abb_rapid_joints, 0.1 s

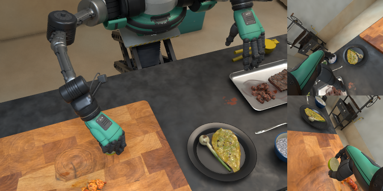R joints 131 50 -116 54 127 -64 -44, 689 -383 116, 5 -7 -100, 77 64 -1, 26, tips 15 17 125, 15 72 125, 6 45 63, -10 43 56, -22 41 51. L joints 130 23 -74 77 76 -97 51, 606 55 288, 0 0 -100, -100 0 0, 96, tips 15 12 123, 21 -106 124, 4 -106 125, -13 -107 122, -28 -104 102. Torso joints 136. Camera 1216 -484 935, -63 24 -74, 34 94 1
T_ROB_R: MoveAbsJ [131.1,49.6,-115.7,53.9,127.1,-64.0,-44.4], vmax, fine, tool0;
T_ROB_R: g_MoveTo 26.4;
T_ROB_R: Set_thumb [14.9,16.7,124.5];
T_ROB_R: Set_index [14.7,71.6,125.5];
T_ROB_R: Set_middle [6.5,44.7,62.9];
T_ROB_R: Set_ring [-10.1,43.0,55.9];
T_ROB_R: Set_little [-21.8,41.5,50.6];
T_ROB_L: MoveAbsJ [129.7,22.6,-74.3,76.5,75.7,-97.2,51.3], vmax, fine, tool0;
T_ROB_L: g_MoveTo 96.0;
T_ROB_L: Set_thumb [15.1,12.0,123.1];
T_ROB_L: Set_index [21.1,-105.7,124.2];
T_ROB_L: Set_middle [4.0,-106.2,125.3];
T_ROB_L: Set_ring [-12.5,-106.9,121.5];
T_ROB_L: Set_little [-28.1,-104.4,102.2];
Set_torso [135.7];

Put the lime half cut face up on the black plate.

T_ROB_R: MoveAbsJ [131.3,48.7,-115.6,55.1,126.4,-63.3,-42.4], vmax, fine, tool0;
T_ROB_R: g_MoveTo 11.6;
T_ROB_R: Set_thumb [15.9,30.6,122.5];
T_ROB_R: Set_index [16.8,58.4,122.9];
T_ROB_R: Set_middle [6.5,44.8,62.8];
T_ROB_R: Set_ring [-10.2,43.3,55.7];
T_ROB_R: Set_little [-21.1,41.0,51.4];
T_ROB_L: MoveAbsJ [129.7,22.8,-74.3,76.6,75.7,-97.2,51.3], vmax, fine, tool0;
